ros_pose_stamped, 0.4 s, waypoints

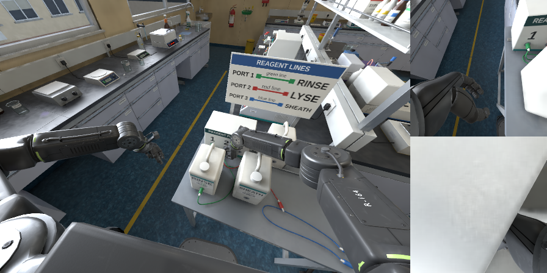R 589 -3 52, 28 70 -65, -19 -63 -76, 8, tips 12 29 104, 19 51 105, 5 49 104, -9 36 47, -18 35 43. L 406 274 163, -27 -47 -84, -78 -40 48, 28, tips 13 -19 104, 20 -60 105, 5 -60 105, -9 -34 55, -18 -34 49. Base. Camera 128 18 687, 65 13 -75, 20 -98 0
right_pose: {position: {x: 0.5894, y: -0.0027, z: 0.0522}, orientation: {x: -0.897, y: 0.147, z: -0.092, w: 0.406}}
right_gripper: {position: 0.0080}
right_thumb: {thumb_x: 0.0121, thumb_y: 0.0292, thumb_z: 0.1041}
right_index: {index_x: 0.0188, index_y: 0.0505, index_z: 0.1054}
right_middle: {middle_x: 0.0051, middle_y: 0.0492, middle_z: 0.1043}
right_ring: {ring_x: -0.0085, ring_y: 0.0359, ring_z: 0.0470}
right_little: {little_x: -0.0184, little_y: 0.0354, little_z: 0.0425}
left_pose: {position: {x: 0.4064, y: 0.2737, z: 0.1625}, orientation: {x: 0.837, y: -0.470, z: -0.004, w: 0.282}}
left_gripper: {position: 0.0282}
left_thumb: {thumb_x: 0.0129, thumb_y: -0.0189, thumb_z: 0.1041}
left_index: {index_x: 0.0198, index_y: -0.0596, index_z: 0.1053}
left_middle: {middle_x: 0.0051, middle_y: -0.0599, middle_z: 0.1053}
left_ring: {ring_x: -0.0086, ring_y: -0.0340, ring_z: 0.0554}
left_little: {little_x: -0.0185, little_y: -0.0335, little_z: 0.0492}
base: {forward: 0.0000, left: 0.0000, turn_left: 0.000}

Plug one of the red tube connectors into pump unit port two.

right_pose: {position: {x: 0.6046, y: -0.0021, z: 0.0564}, orientation: {x: -0.897, y: 0.147, z: -0.094, w: 0.407}}
right_gripper: {position: 0.0000}
right_thumb: {thumb_x: 0.0185, thumb_y: 0.0619, thumb_z: 0.0867}
right_index: {index_x: 0.0165, index_y: 0.0306, index_z: 0.0965}
right_middle: {middle_x: 0.0040, middle_y: 0.0345, middle_z: 0.0976}
right_ring: {ring_x: -0.0090, ring_y: 0.0354, ring_z: 0.0467}
right_little: {little_x: -0.0181, little_y: 0.0354, little_z: 0.0424}
left_pose: {position: {x: 0.4073, y: 0.2737, z: 0.1622}, orientation: {x: 0.837, y: -0.470, z: -0.005, w: 0.282}}
left_gripper: {position: 0.0286}
left_thumb: {thumb_x: 0.0129, thumb_y: -0.0180, thumb_z: 0.1045}
left_index: {index_x: 0.0200, index_y: -0.0598, index_z: 0.1053}
left_middle: {middle_x: 0.0055, middle_y: -0.0606, middle_z: 0.1053}
left_ring: {ring_x: -0.0088, ring_y: -0.0341, ring_z: 0.0546}
left_little: {little_x: -0.0182, little_y: -0.0336, little_z: 0.0485}
